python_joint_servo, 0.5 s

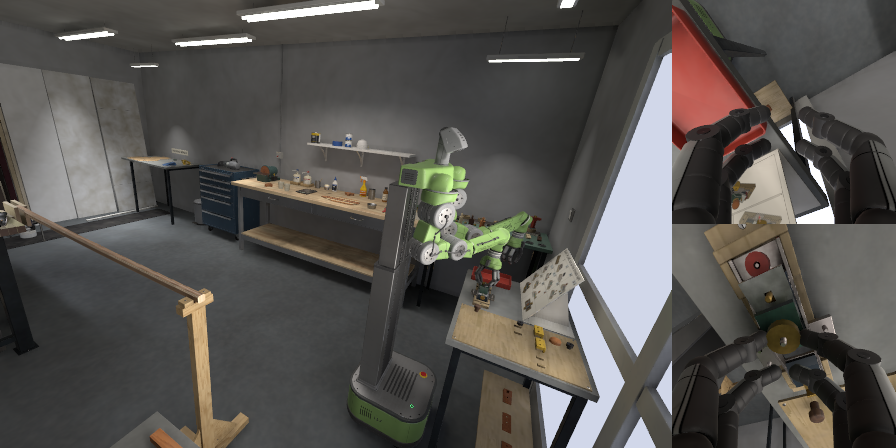R joints -54 -12 88 25 124 140 -160, 330 129 63, -5 -14 -99, 94 -35 0, 25, tips 18 -21 147, 18 20 147, -18 12 144, -18 -11 144. L joints 38 -1 66 51 113 156 -47, 441 476 97, 0 0 -100, 54 84 0, 26, tips 18 21 146, 18 -21 147, -18 -21 147, -18 21 147. Torso joints 759. Base. Camera 278 -1432 766, -44 84 -32, 87 49 8
right.servo_j([-0.941, -0.202, 1.536, 0.430, 2.158, 2.446, -2.799])
right.gripper.move(0.025)
right.move_thumb(0.018, -0.021, 0.147)
right.move_index(0.018, 0.020, 0.147)
right.move_middle(-0.018, 0.012, 0.144)
right.move_ring(-0.018, -0.011, 0.144)
left.servo_j([0.656, -0.024, 1.150, 0.889, 1.980, 2.716, -0.824])
left.gripper.move(0.026)
left.move_thumb(0.018, 0.021, 0.146)
left.move_index(0.018, -0.021, 0.147)
left.move_middle(-0.018, -0.021, 0.147)
left.move_ring(-0.018, 0.021, 0.147)
torso.move(0.759)
base.move(0.000, 0.000, 0.000)

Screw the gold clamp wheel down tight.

right.servo_j([-0.902, -0.174, 1.330, 0.710, 2.169, 2.605, -1.907])
right.gripper.move(0.010)
right.move_thumb(0.019, -0.014, 0.145)
right.move_index(0.018, 0.009, 0.144)
right.move_middle(-0.018, 0.011, 0.144)
right.move_ring(-0.018, -0.010, 0.144)
left.servo_j([0.656, -0.034, 1.186, 0.851, 2.011, 2.680, -0.793])
